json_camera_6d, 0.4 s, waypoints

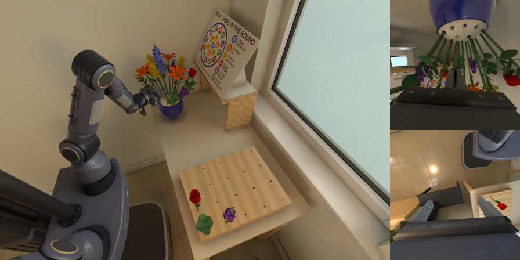R -133 343 244, 5 63 77, -20 -75 63, 110. L -170 -216 997, 62 -44 65, -75 -57 33, 5. Base. Camera 806, -6 -63 -77
{"right": {"position": [-0.133, 0.343, 0.244], "rotation": [-0.978, 0.190, -0.085, -0.201, -0.753, 0.626], "gripper": 0.110}, "left": {"position": [-0.170, -0.216, 0.997], "rotation": [-0.225, 0.694, 0.684, -0.754, -0.568, 0.329], "gripper": 0.005}, "base": [0.000, 0.000, 0.000]}

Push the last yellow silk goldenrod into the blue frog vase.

{"right": {"position": [-0.133, 0.343, 0.244], "rotation": [-0.978, 0.190, -0.085, -0.201, -0.754, 0.626], "gripper": 0.110}, "left": {"position": [-0.168, -0.214, 1.003], "rotation": [-0.225, 0.694, 0.683, -0.754, -0.568, 0.329], "gripper": 0.000}, "base": [0.000, 0.000, 0.000]}
